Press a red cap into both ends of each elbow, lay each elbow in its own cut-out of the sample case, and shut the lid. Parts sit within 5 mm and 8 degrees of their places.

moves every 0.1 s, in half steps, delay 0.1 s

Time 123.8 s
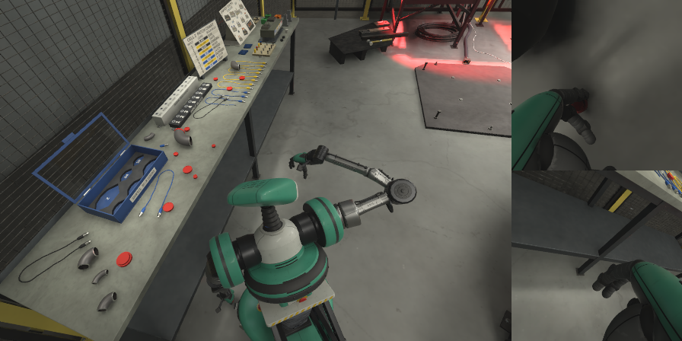C550 R531745448500600500440500580077t515501625i523593625m506592625r490540566l478539559e617707383 L405936346435572525431431521062t515481625i523375614m504433625r486378618l479461560e428801336

Li497501501r502499499
Li497498499
Lr503499500
Li497500500r503500500
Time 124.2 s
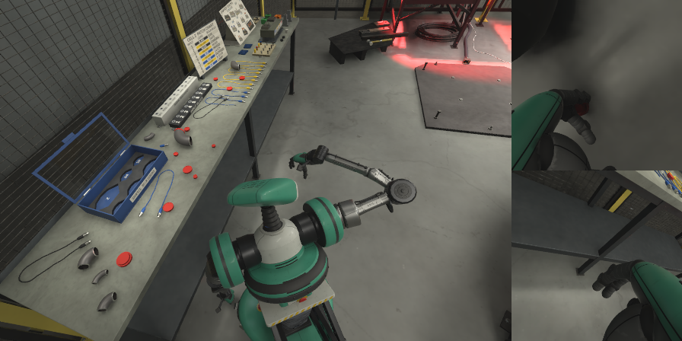C550 R531745448500600500440500580077t515501625i523593625m506592625r490540566l478539559e617707383 L405936346435572525431431521061t515481625i523376615m504433625r486378617l479461560e428801336

Lr503502501
Lr503503501
Lr502496497
Lr502491495
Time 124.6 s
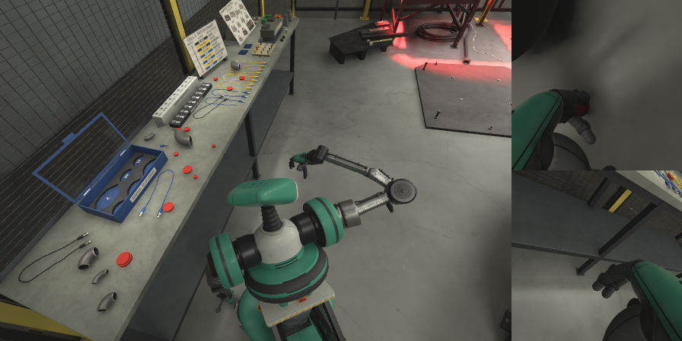C550 R531745448500600500440500580077t515501625i523593625m506592625r490540566l478539559e617707383 L405936346435572525431431521061t515481625i522376615m504433625r487384621l479461560e428801336

Li498502501r502490494
Lr502493495
Lr502499499
Li498500500r503502501
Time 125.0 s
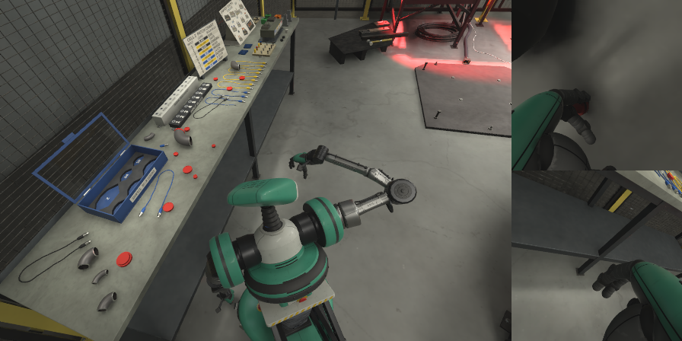C550 R531745448500600500440500580077t515501625i523593625m506592625r490540566l478539559e617707383 L405936346435572525431431521061t515481625i523377616m504433625r486377617l479461560e428801336

Li498499499r503500499
Lr502496497
Li497501500r502494496
Li497502501r502493495
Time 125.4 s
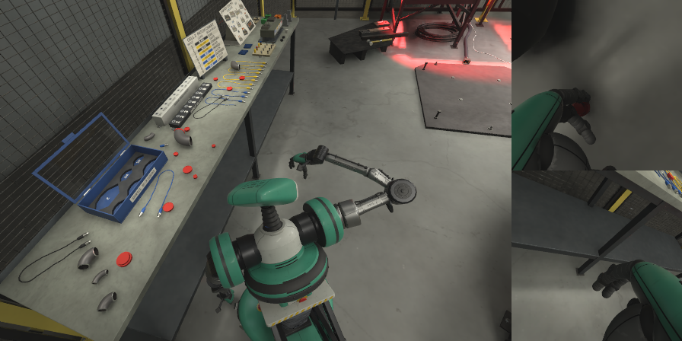C550 R531745448500600500440500580077t515501625i523593625m506592625r490540566l478539559e617707383 L405936346435572525431431521061t515481625i523376615m504433625r487382620l479461560e428801336

hold
hold
Lr502495497
Li498501501
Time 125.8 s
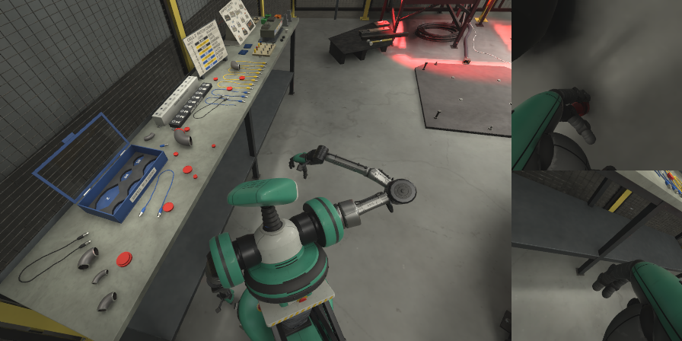C550 R531745448500600500440500580077t515501625i523593625m506592625r490540566l478539559e617707383 L405936346435572525431431521061t515481625i523377615m504433625r487380619l479461560e428801336

Lr502497498
Li498500500r503501500
Li498499499r503504502
Li497498499
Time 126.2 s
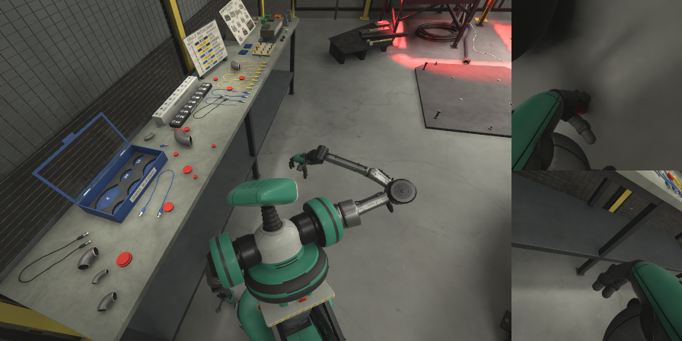C550 R531745448500600500440500580077t515501625i523593625m506592625r490540566l478539559e617707383 L405936346435572525431431521060t515481625i523378616m504433625r486376617l479461560e428801336

Li497496497
hold
Li497499499r502500500
Li498502501r502499499
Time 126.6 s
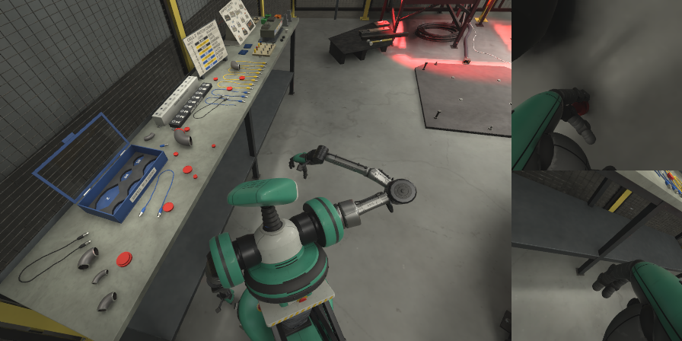C550 R531745448500600500440500580077t515501625i523593625m506592625r490540566l478539559e617707383 L405936346435572525431431521062t515481625i522375614m504433625r487380619l479461560e428801336

Li498503502r502498499
Li498503502
L500496500
L500494498
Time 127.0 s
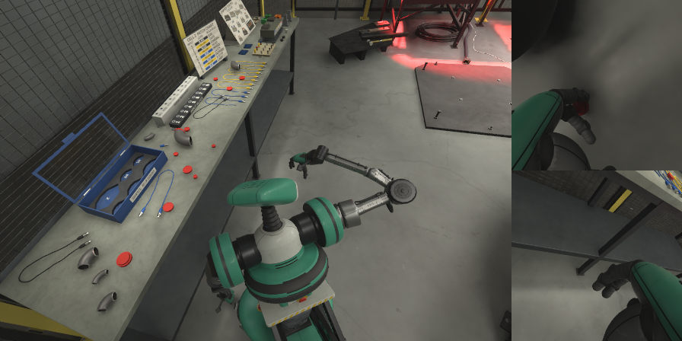C550 R531745448500600500440500580077t515501625i523593625m506592625r490540566l478539559e617707383 L405936346435572525431431521061t515481625i522376615m504433625r487378618l479461560e427800335

L500492498i497500500
L500488500r502501500
L500482500
L500478500r502500500
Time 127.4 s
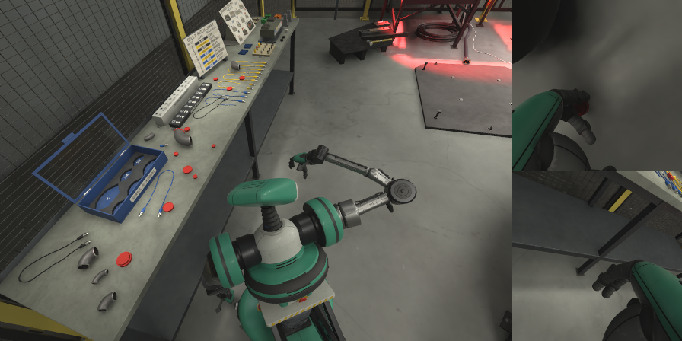C550 R531745448500600500440500580077t515501625i523593625m506592625r490540566l478539559e617707383 L405934346435572525431431521061t515481625i522376615m504433625r486378618l479461560e421799332

L500474500r503498499
L500470500
L500470500r503500500
L500476500
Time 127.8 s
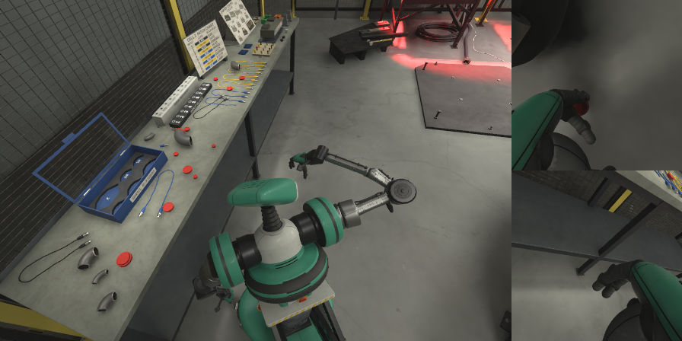C550 R531745448500600500440500580077t515501625i523593625m506592625r490540566l478539559e617707383 L405927346435572525431431521061t515481625i522376615m504433625r486378618l479461560e409793326

L500484500
L498490500
hold
hold
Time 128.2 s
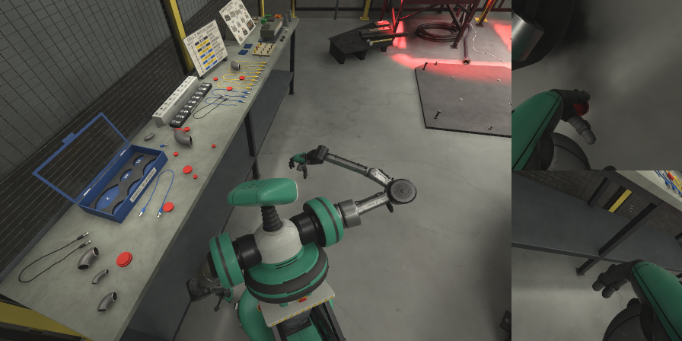C550 R531745448500600500440500580077t515501625i523593625m506592625r490540566l478539559e617707383 L405924346435572525431431522061t515481625i522376615m504433625r486379618l479461560e407792325

hold
L502492502
L504484504500500502500r502499499
L506472506500500504500
L510462508500500504500
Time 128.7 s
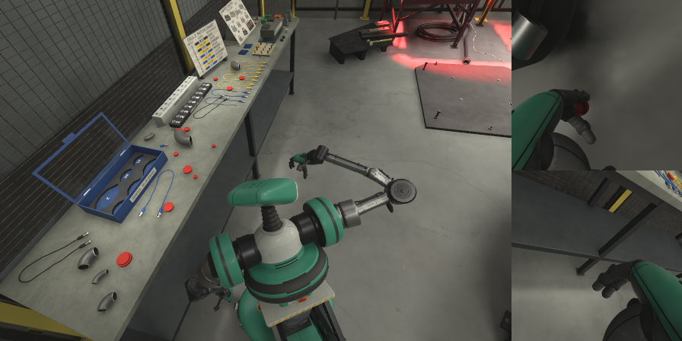C550 R531745448500600500440500580077t515501625i523593625m506592625r490540566l478539559e617707383 L405923347435572525432430522061t515481625i522376615m504433625r486379618l479461560e405791324

L510458508500500506500
L510460508498500506500i498500500r503500500
L508468506
L506478504500500502500
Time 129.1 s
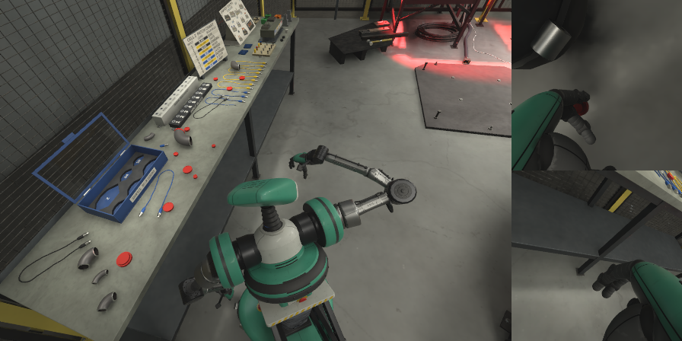C550 R531745448500600500440500580077t515501625i523593625m506592625r490540566l478539559e617707383 L407913349432569525434428522062t515481625i522376615m504433625r486378618l479461560e399786321

L504490502
hold
hold
R500498498
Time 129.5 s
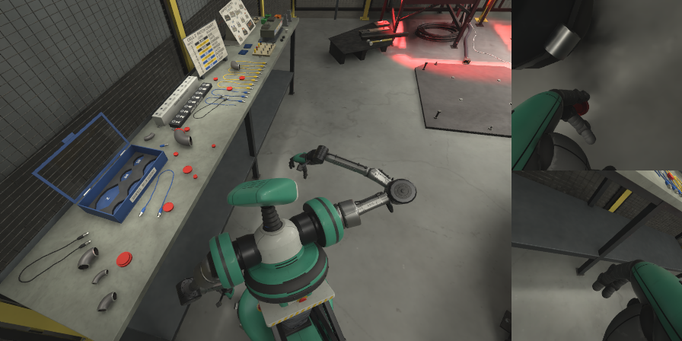C550 R531745448500600500440500580077t515501625i523593625m506592625r490540566l478539559e617707383 L408911349432569525435428522062t515481625i522375615m504433625r487379618l479461560e399785321

R500490498 L498492502500500502500
R502480498e504490502 L498482506r502499499e506484498
R502468498502500502500e506478504 L496470506502500500500e514470495
R502458496e508466504 L498460506e520458493
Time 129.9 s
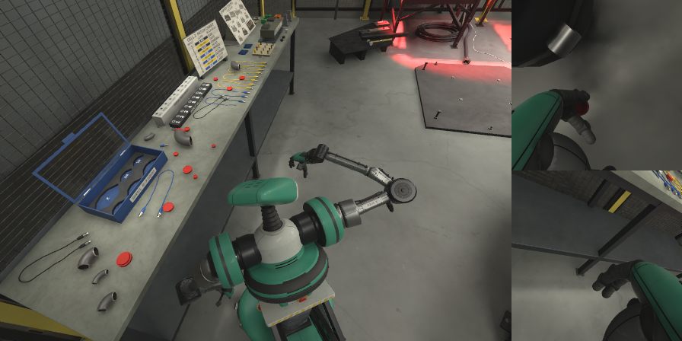C550 R531740448500600501440499580077t515501625i523593625m506592625r490540566l478539559e618705383 L407907350432568526435427521062t515481625i522375615m504433625r486378618l479461560e399782320

R502454496e506464510 L500456500e520454491
R500446498e505466514 L502448502500500500500e514450489
R500446500e505472516 L500446500r502500500e510448490
R500452500e503476514 L500452500e514452493
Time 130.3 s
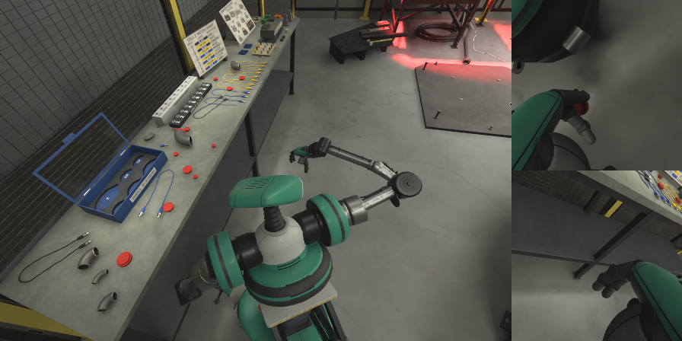C550 R532729447499600501440499580077t515501625i523593625m506592625r490540566l478539559e619698386 L407897351431568526435427521062t515481625i522375615m504433625r486378617l479461560e402771318

R500454500502500500500e503484516 L500454500e516454495
R500456500e501494518 L500454500e516454495
R500460498e497504520 L498458498e518456497
R500460500e491516524 L502460498e520456497
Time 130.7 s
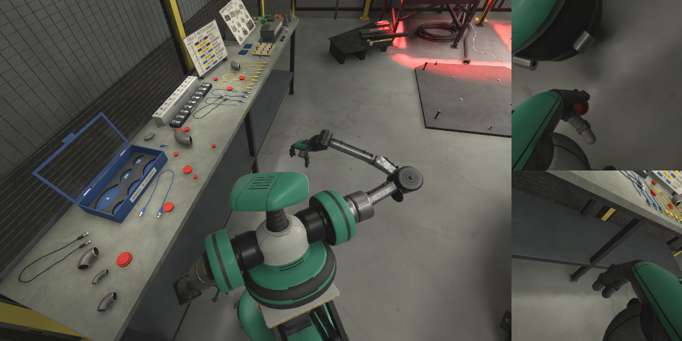C550 R532720447499600502440498580077t515501625i523593625m506592625r490540566l478539559e619696390 L407887351431568526435427521062t515481625i522375615m504433625r486378617l479461560e406761317

R500456500e487518525 L502458500e518456497
R500460500e487508517 L500458500e518456499
R500458500e488492509 L500458498e518456499
R500458500e490480504 L500458498i497500500e516454497
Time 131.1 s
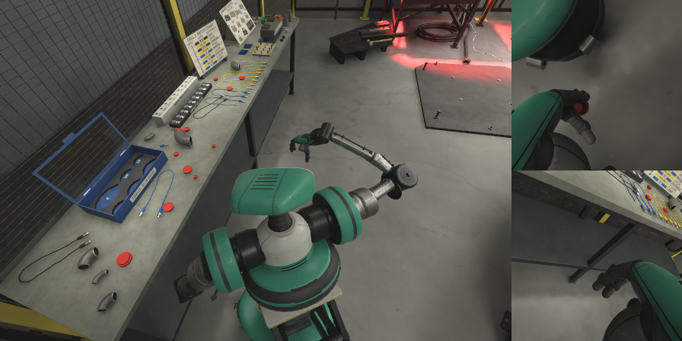C550 R532710447499600502440498580077t515501625i523593625m506592625r490540566l478539559e617697393 L407878351431568526435427521062t515481625i522375615m504433625r486378617l479461560e409751316

R500462500e492474500 L502460498e518458499
R498462500e492470500 L502460498e518458499
R498458500e492468500 L500456498e516456497
R500456500e492466500 L502456498e514456497
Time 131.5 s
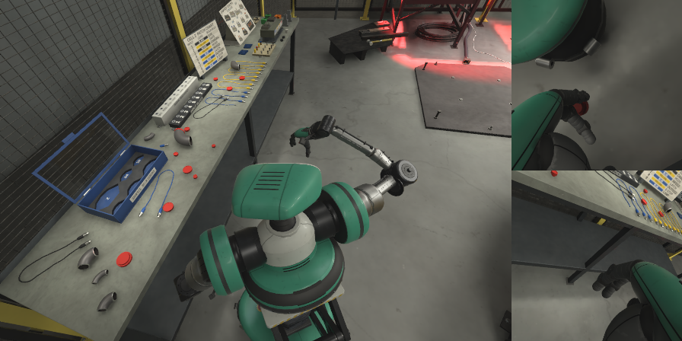C550 R532703447500600502440498580077t515501625i523593625m506592625r490540566l478539559e615693393 L407870351431568526435427521062t515481625i522375614m504433625r486378617l479461560e412744316

R500460500500500500500e494466498 L502460496e516458499
R500462500e494466498 L502460496e518460497
R498460500e492466498 L500458498e516458497
R500460500e492466498 L500460498498500500500r503500500e518458499
